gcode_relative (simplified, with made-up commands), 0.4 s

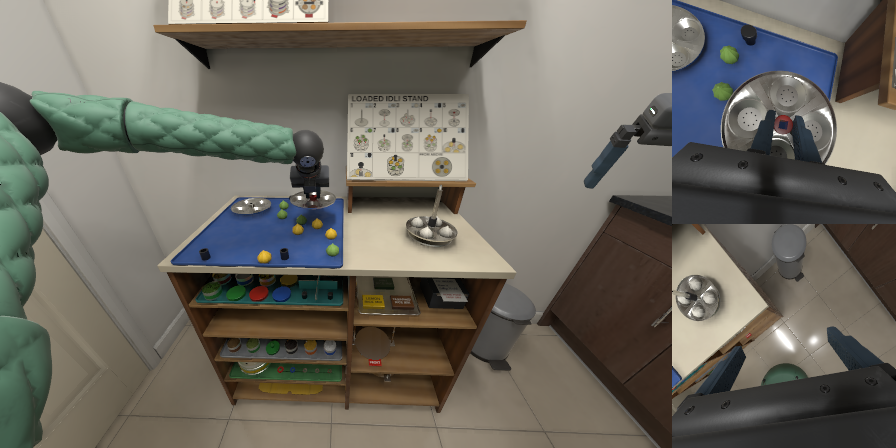R 571 -360 281, 33 -9 -94, -26 -97 0, 110. L 808 258 115, 56 15 -82, 26 -97 0, 24. Base. Camera 148 20 397, 85 20 -49, 23 -97 0

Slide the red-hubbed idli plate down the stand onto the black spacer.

T1 G91 G1 X-0.2 Y0.4 Z0.2
T2 G91 G1 X-57.3 Y-59.0 Z31.5 A-0.1 B0.2 C0.5 S0.0
